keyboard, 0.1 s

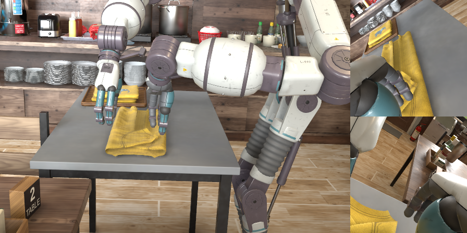R -182 383 1286, 0 100 0, -11 0 -99, 47, tips 21 24 153, 30 92 155, 5 92 154. L -26 391 1245, -1 100 0, 21 0 -98, 47, tips 21 -24 153, 30 -92 155, 6 -92 154. Base. Camera 487, 1 28 96, 100 -5 0

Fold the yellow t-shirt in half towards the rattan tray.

R> d2 f7 s7 q1 L> f5 e2
